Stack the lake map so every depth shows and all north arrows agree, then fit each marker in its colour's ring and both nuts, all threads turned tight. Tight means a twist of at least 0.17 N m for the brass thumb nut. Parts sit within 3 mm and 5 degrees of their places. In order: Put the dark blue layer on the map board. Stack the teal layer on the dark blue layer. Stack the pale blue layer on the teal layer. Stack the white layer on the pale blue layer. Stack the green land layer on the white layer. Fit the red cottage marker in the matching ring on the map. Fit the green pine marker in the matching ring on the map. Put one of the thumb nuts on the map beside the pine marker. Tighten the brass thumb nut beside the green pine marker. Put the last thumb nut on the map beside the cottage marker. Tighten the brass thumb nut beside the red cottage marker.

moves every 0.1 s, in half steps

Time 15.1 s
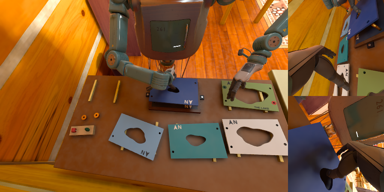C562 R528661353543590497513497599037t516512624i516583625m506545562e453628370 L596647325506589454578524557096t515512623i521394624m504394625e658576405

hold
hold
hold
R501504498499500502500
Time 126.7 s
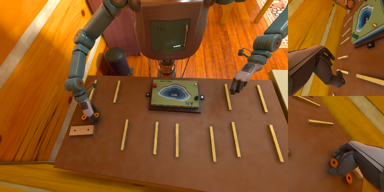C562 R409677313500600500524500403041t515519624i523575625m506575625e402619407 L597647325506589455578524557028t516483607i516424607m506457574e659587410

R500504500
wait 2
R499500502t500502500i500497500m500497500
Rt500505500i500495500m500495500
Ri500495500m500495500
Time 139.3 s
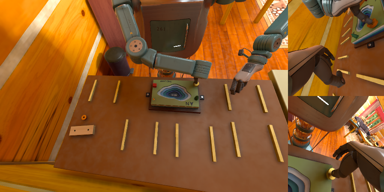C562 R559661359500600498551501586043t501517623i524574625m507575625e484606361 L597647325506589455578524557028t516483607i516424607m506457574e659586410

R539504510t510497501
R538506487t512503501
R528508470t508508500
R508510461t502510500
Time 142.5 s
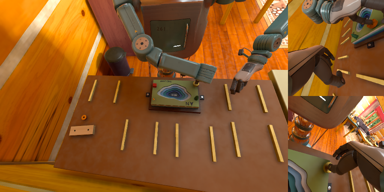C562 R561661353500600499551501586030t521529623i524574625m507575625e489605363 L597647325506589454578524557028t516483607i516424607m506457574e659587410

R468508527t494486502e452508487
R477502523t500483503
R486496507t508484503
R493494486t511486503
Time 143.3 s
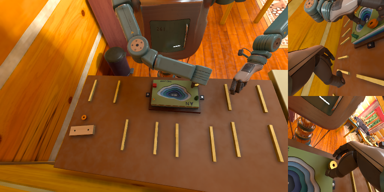C562 R557661351500600499551500586049t518511625i524574625m507575625e486605362 L596647325506589455578524557028t516483607i516424607m506457574e659586410

R503514495t497508499
R501512498
R500506500
hold
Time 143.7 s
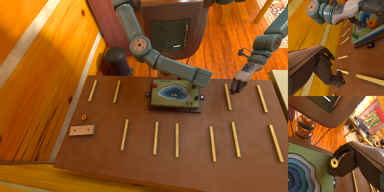C562 R557663350500600499551501586042t515518624i524574625m507575625e488606362 L596647325506589454578524557028t516483607i516424607m506457574e659586410

hold
R500504500
R500506500
R500506500
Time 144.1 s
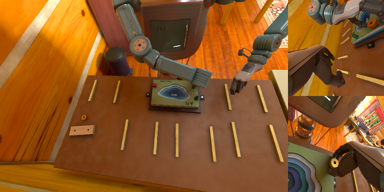C562 R557663350500600499551501586041t515519624i524574625m507575625e488606363 L597647325506589455578524557028t516483607i516424607m506457574e659586410

hold
hold
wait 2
R500498500500502500500
R502492501500510500500
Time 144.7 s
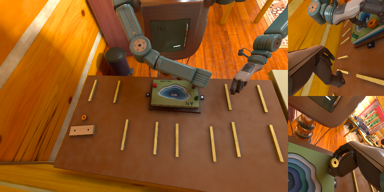C562 R557664350500600499552501586041t515519624i524574625m507575625e488606363 L597647325506589455578524557028t516483607i516424607m506457574e659586410

R502484499500518500500
R501482498500522500500
R502484501500522500500
R507492506502514501500
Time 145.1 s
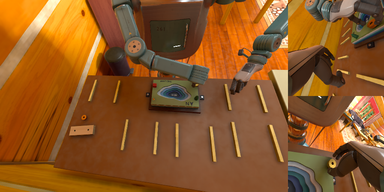C562 R558660350500600499565501576041t515519624i524574625m507575625e483606361 L596647325506589454578524557028t516483607i516424607m506457574e659586410

R511500513
R502506525e486502498
R493506535e472502495
R497504536
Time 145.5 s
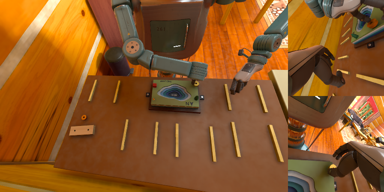C562 R558661355500600500565501576042t514518624i524574625m507575625e480606360 L597647325506589455578524557028t516483607i516424607m506457574e659587410

R513502536
R528502526t501503500
R540502512
R539502494t498504500
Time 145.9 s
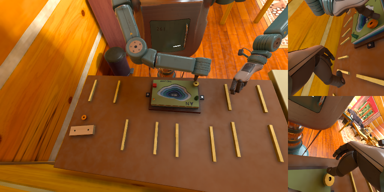C562 R564661360499600500565500576040t518519624i524574625m507575625e483607361 L596647325506589454578524558028t516483607i516424607m506457574e659587410

R533502476
R517500465t498500500
R500500461
R480502464t498496500
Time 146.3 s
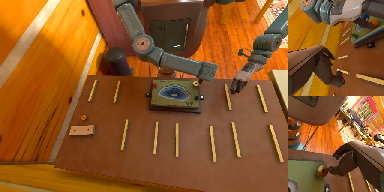C562 R567661353500600500565500576036t514524624i524574625m507575625e491606364 L597647325506589454578524558028t516483607i516424607m506457574e659587410

R468502473500502500500t499494501
R461502490t501494501
R461502508t502494501e448502485
R469502525t503495500
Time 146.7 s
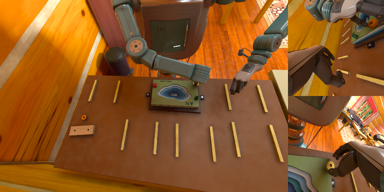C562 R559661352500600500566500575042t512518624i524574625m507575625e484606361 L597647325506589454578524557028t516483607i516424607m506457574e659587410

R480502536t504497500
R500502539t505499500
R518502536t504502500
R531502525
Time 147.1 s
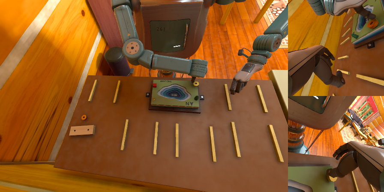C562 R560661359500600500566500575045t517514624i524574625m507575625e480607361 L596647325506589454578524557028t516483607i516424607m506457574e659587410

R539500508t501504500
R538500489t499505500
R532500473t495504500
R514502462t494502500
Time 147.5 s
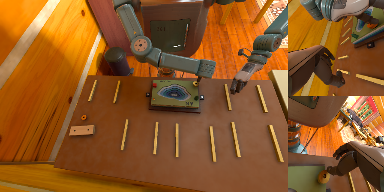C562 R567661358500600500566500575039t519521624i524574625m507575625e489606363 L597647325506589454578524558028t516483607i516424607m506457574e659587410

R498502460t495499500
R480502466t495497500
R467502477t497494501
R460502494t499494501
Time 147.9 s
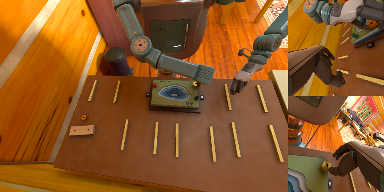C562 R563661351500600500566500575037t511522624i524574625m507575625e489606363 L597647325506589454578524557028t516483607i516424607m506457574e659587410

R460502510t502494501e448502485
R470502527t504495501
R486502538t505496500
R506502541t505498500
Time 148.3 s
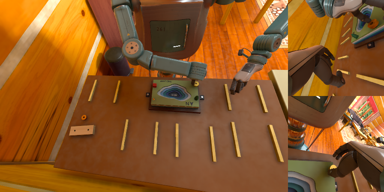C562 R558661356500600499566501575045t513514625i524574625m507575625e479607360 L596647325506589455578524557028t516483607i516424607m506457574e659587410

R520502536t505501500
R533502523t504504500
R540502506t502506500
R539502485t498507500
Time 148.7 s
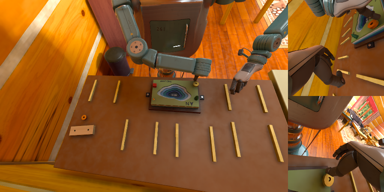C562 R563662360499600500566500575044t521516625i524574625m507575625e484607362 L596647325506589454578524557028t516483607i516424607m506457574e659587410

R531502469
R510502461t495502500
R494500461t495499500
R476502467t496496500
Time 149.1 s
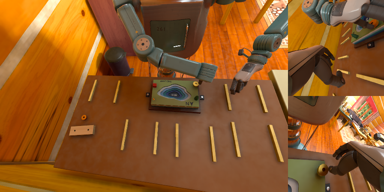C562 R566662353500600500566500575035t514525624i524574625m507575625e491606364 L597647325506589454578524558028t516483607i516424607m506457574e659587410

R464502478t498494500
R459502498t500493500e453500484
R461502515t502493500
R472502530t504495501
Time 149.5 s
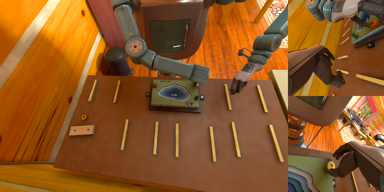C562 R559662353500600500566500575042t511518624i524574625m507575625e483606361 L597647325506589454578524557028t516483607i516424607m506457574e659587410

R488502540
R506502539t505499501
R523502533
R534504521t505504500
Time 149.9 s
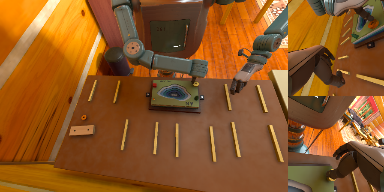C562 R560662359499600499566501575053t516507625i524574625m507575625e480607361 L596647325506589455578524557028t516483607i516424607m506457574e659587410

R541504509t503510500
R539504492t500516499
R535502478t496522499
R521502468t492526499
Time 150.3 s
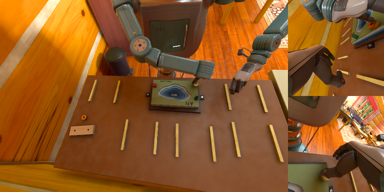C562 R565662356498600500567502575055t534505624i524574625m507575625e488606363 L596647325506589454578524557028t516483607i516424607m506457574e659587410

R507502465t487527499
R491502473t482527498
R476504488t485525497
R469506507t486521496e457506489
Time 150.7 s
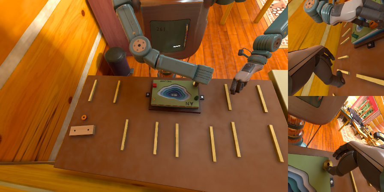C562 R561661350499600499566501575036t518523624i524574625m507575625e488606362 L597647325506589454578524558028t516483607i516424607m506457574e659587410

R470506519t487516496e454506488
R482498514t492512497
R493492502t499509498
R500492492t502506499
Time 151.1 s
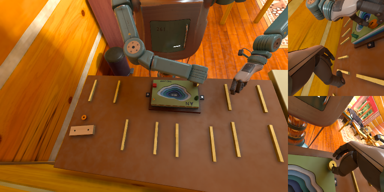C562 R558661351500600500566500575028t507532621i524574625m507575625e481606361 L597647325506589455578524558028t516483607i516424607m506457574e659587410

R501498490t504503500
R500510492t506490503
R499516496t507487503
R501516498t505488502
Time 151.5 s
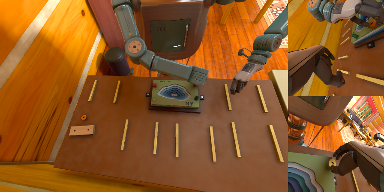C562 R558662350500600500565500576031t512529623i524574625m507575625e483606361 L597647325506589454578524558028t516483607i516424607m506457574e659587410

R498518499t505487502
Rt504486502
R495518497t504486502
Rt504485502
